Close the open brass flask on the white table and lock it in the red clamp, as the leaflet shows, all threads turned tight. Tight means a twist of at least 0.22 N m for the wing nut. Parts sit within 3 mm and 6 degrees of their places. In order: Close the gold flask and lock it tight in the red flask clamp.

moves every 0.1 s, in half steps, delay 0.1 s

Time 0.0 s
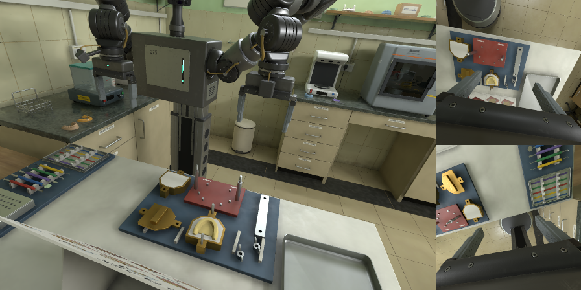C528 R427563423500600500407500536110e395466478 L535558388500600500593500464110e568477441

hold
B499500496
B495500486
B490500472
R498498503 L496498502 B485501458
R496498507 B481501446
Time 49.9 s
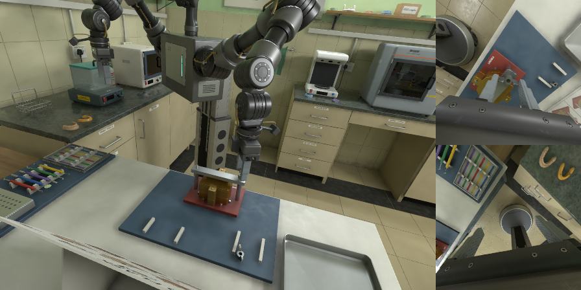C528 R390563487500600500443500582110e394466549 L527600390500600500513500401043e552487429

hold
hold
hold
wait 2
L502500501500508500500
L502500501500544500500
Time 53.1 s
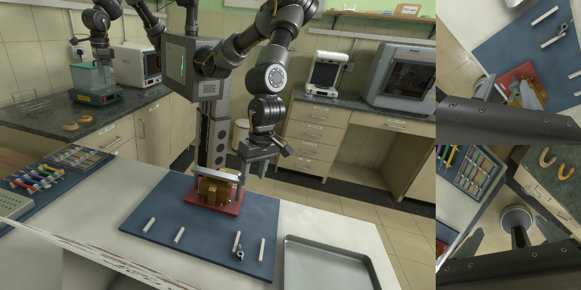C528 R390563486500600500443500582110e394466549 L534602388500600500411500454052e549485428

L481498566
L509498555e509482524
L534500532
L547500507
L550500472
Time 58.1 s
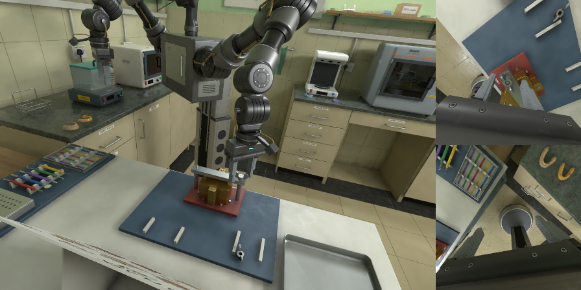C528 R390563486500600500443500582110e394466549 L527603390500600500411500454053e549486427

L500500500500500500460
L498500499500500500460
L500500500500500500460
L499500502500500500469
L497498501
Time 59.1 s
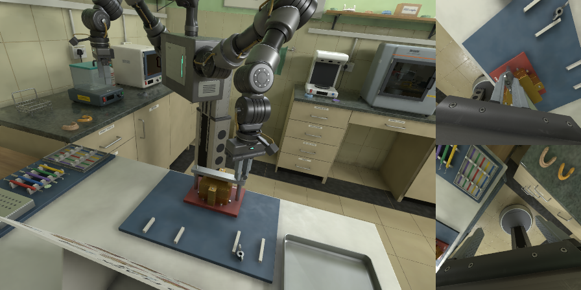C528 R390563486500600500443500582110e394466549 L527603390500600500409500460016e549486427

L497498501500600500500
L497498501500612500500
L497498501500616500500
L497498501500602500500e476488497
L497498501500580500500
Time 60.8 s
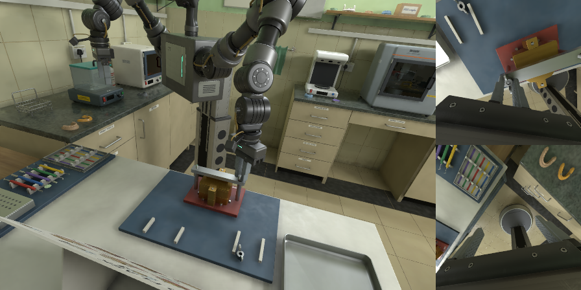C528 R390563486500600500443500582110e394466549 L527603390500600500438500578028e541482426

L501500503
hold
L500488500
L499464497500502500500
L498452480500508500512
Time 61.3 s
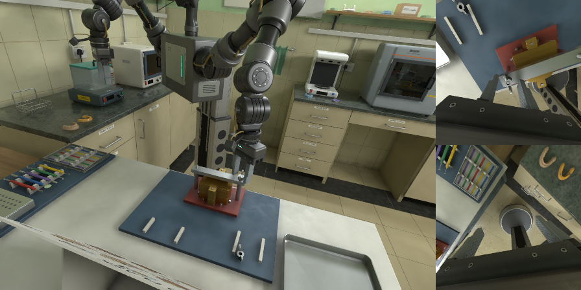C528 R390563486500600500443500582110e394466549 L527602390500600500438500579041e541481426

L498460457500516500500
L498482426500526500500
L500504397500536500500
L498528380500542500500
L498546380500544500500
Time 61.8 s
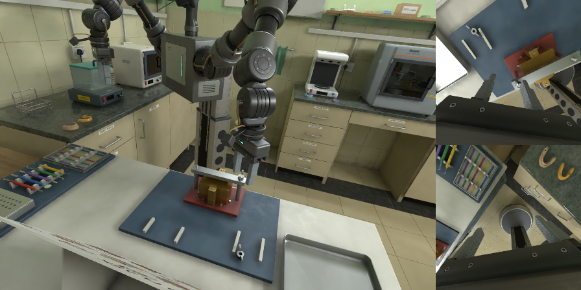C528 R390563487500600500443500582110e394466549 L527595377500600500453500588053e536481424

L497556386497542501500
L497560390497540501500
L498556407497534501500
L499548429498526499500
L499536452498518499500
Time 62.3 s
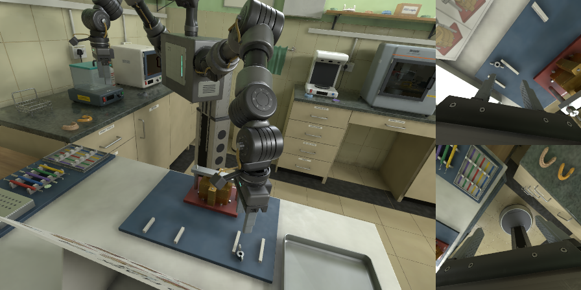C528 R390563486500600500443500582110e394466549 L526610347500600501488499599053e523506405

L499522474497510501500
L499512490
hold
hold
L500500500500500500500
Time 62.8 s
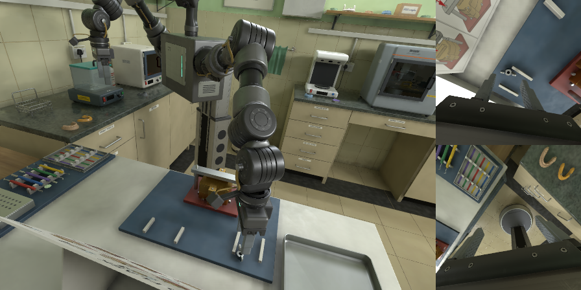C528 R390563486500600500443500582110e394466549 L526614342500600500494500600053e522511403

L500500500
hold
hold
hold
hold
L500522500
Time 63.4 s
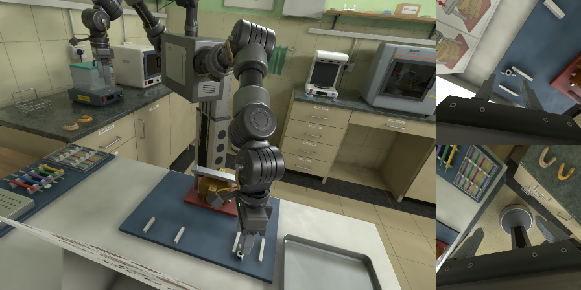C528 R390563486500600500443500582110e394466549 L526614342500600500494500600053e522511403

L502542501500498500500
L503554502
L501546498
L502534501
L499520502
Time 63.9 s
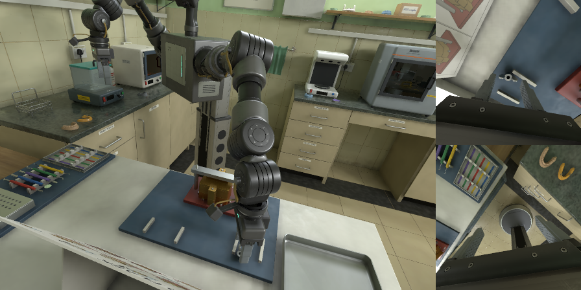C528 R390563486500600500443500582110e394466549 L526623342500600500493500600053e521518401

L499508502
hold
hold
L500500500500500500460
L500500500500500500460
L500500500500500500460
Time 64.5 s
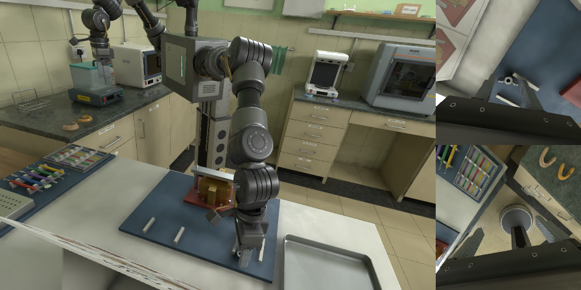C528 R390563486500600500443500582110e394466549 L526626342500600500493500600053e521520400

L499498502500500500460
L499498502500500500490
L500498500500500500490
L502500501500500500490
hold
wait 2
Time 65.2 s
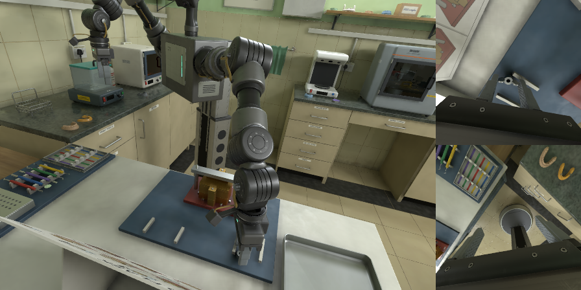C528 R390563486500600500443500582110e394466549 L526626342500600500493500600043e521520400

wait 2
L498472503500498500500
L495446509500492500500
L479434531500474500500
L465442561501454498500
L450448586501434498500
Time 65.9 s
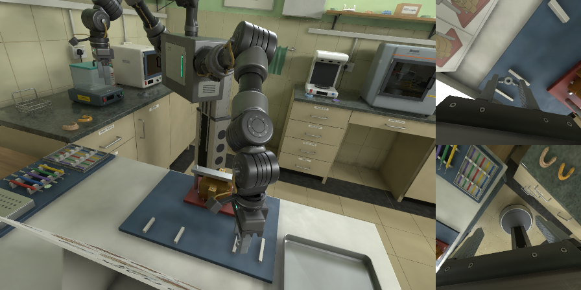C528 R390563486500600500443500582110e394466549 L522615348500600499477500597043e524508404

L443452601501420498500
L438456610502414501500e537430543
L437456611502412501500
L437456611502412501500
L435454610503412499500
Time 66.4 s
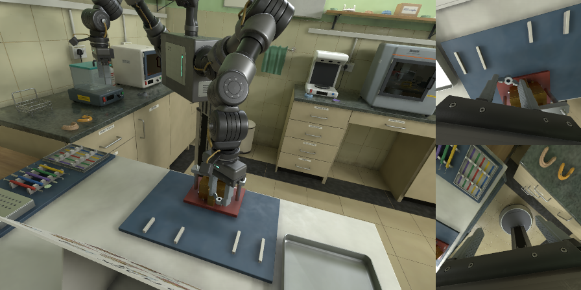C528 R390563486500600500443500582110e394466549 L508604374500600499418500558043e533491415

L435456610502414501500
L437458607500416500500e506464529
L448470590500428500500e495472520
L460482569503444499500
L473496544502464501500
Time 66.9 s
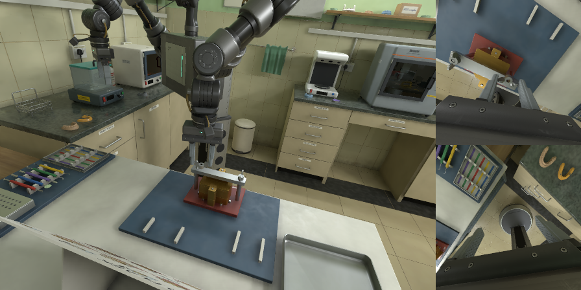C528 R390563487500600500443500582110e394466549 L495595398500600499400500497043e535483421

L485502524502480501500
L494502510502490501500
hold
L499500502
hold
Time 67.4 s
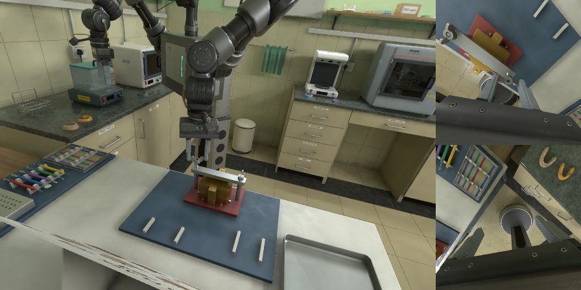C528 R390563486500600500443500582110e394466549 L493596401500600500401500487043e535483421

hold
hold
hold
L502504501498500499500
L501506503
L499510502498502499500
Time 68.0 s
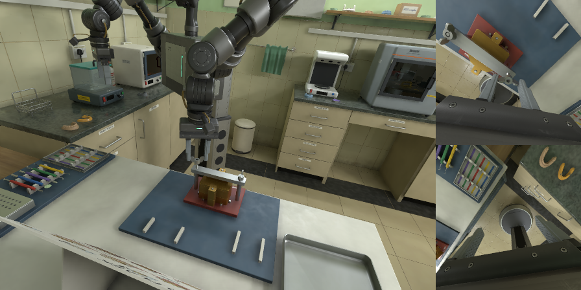C528 R390563486500600500443500582110e394466549 L493596401500600499401500487043e534484421

L498510499
L500510500
L500510500
L501510503
L500510500
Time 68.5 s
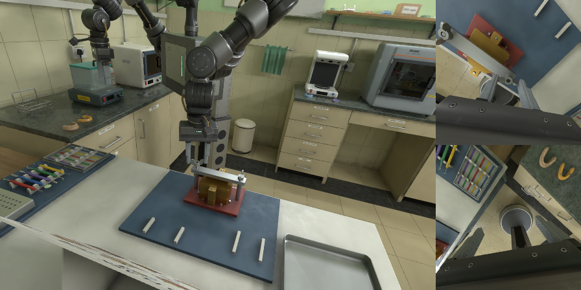C528 R390563486500600500443500582110e394466549 L493599401501600499401500488043e534486419

L500508500
L500508500
L500500500
hold
hold
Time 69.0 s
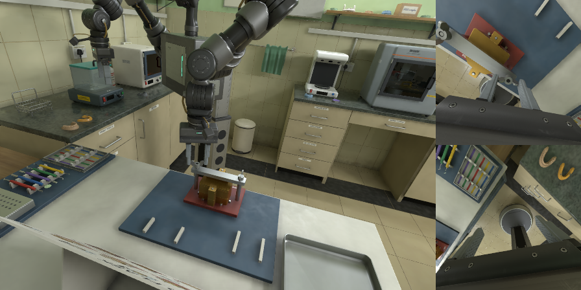C528 R390563486500600500443500582110e394466549 L493600401501600499401500488043e534486419

hold
hold
hold
L497500501500544500500
L497500501500588500500
L497500501500616500500
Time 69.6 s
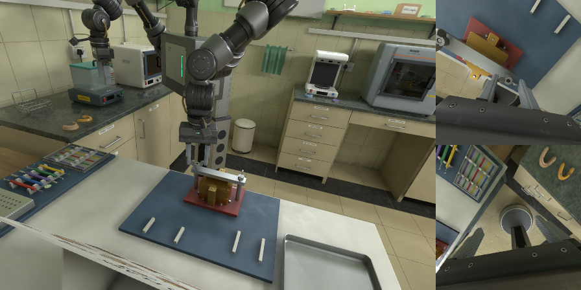C528 R390563486500600500443500582110e394466549 L493600401500600499401500516043e534486419

L497500501500620500500e496494502
L497500501500620500500
L497500501500610500510
L497500501500572500500
hold
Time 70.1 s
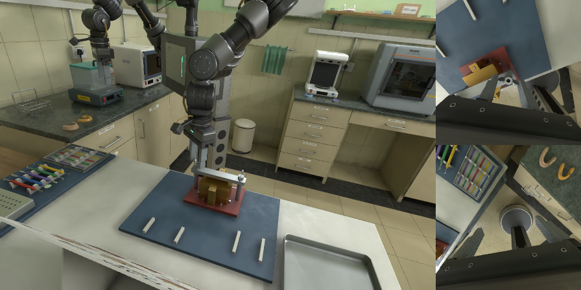C528 R390563486500600500443500582110e394466549 L493600401499600499453500588051e533485419

L499500502500506500500
L503500502
L513502506501500498500
L524506507
L531508503
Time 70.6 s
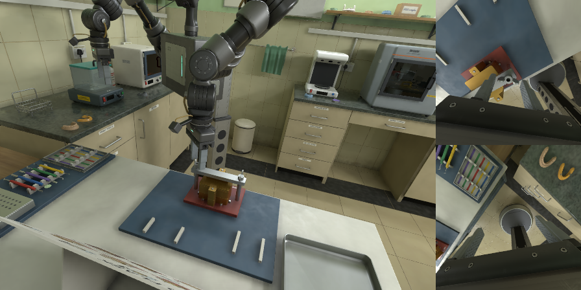C528 R390563486500600500443500582110e394466549 L495600402500600499455500589053e535485420

L534508495
L533504480
L531502468
L520500456e499504497
L503500453e484506488
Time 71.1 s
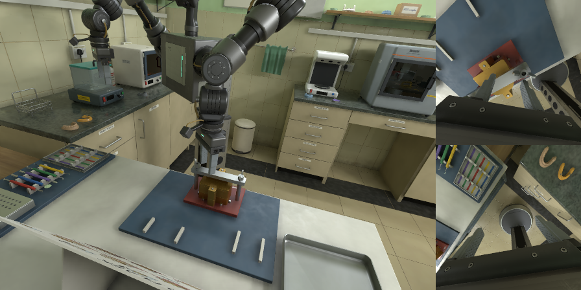C528 R390563486500600500443500582110e394466549 L502602396500600500455500589053e539487421

L470500454e462508477
L441500462
L434500486500500500500
L444500511
L472500534
